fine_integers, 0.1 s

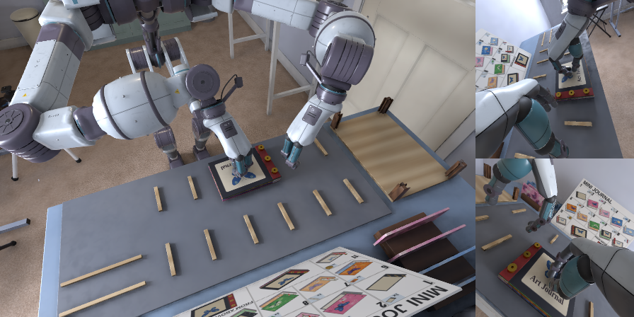R 729 60 848, 0 0 -100, 100 10 0, 0, tips 21 48 152, 33 69 154, 8 68 153. L 780 238 894, -10 23 -97, -40 88 25, 82, tips 22 -3 153, 33 -105 155, 9 -105 155. Base. Camera 1129 -100 1449, -56 23 -80, 41 91 -3
72853,6043,84799,-21094,-23269,-64,0,2117,4839,15200,3342,6896,15394,838,6752,15318,78008,23779,89446,6506,-30027,-3853,8205,2174,-252,15348,3344,-10480,15486,917,-10513,15456,0,0,0

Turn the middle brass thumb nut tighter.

72883,5950,83424,-21107,-23264,113,0,2232,5123,15137,3322,6824,15369,836,6796,15321,77832,23077,89230,6664,-30117,-3314,6648,2174,-1052,15348,3344,-9480,15486,917,-9413,15456,0,4,-1
